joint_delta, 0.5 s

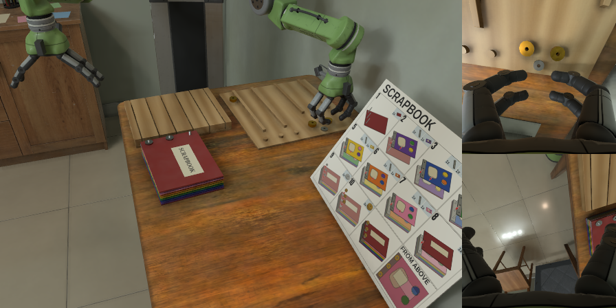R joints 6 -2 75 34 51 -136 -50, 549 -249 198, 0 0 -100, -7 100 0, 126, tips 18 -100 127, 18 103 129, -18 101 129, -18 -103 128. L joints 37 1 51 40 36 -111 -62, 447 478 51, 0 0 -100, -50 87 0, 34, tips 18 25 131, 18 -25 131, -18 -25 130, -18 25 131. Torso joints 742. Base. Camera 1448 226 654, -81 -3 -59, -4 100 0

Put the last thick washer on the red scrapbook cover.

Rt500499499i500500500m500501500r500500500 L499530426485454592457493t500497500i500504499m500504500r500496500 B500500500
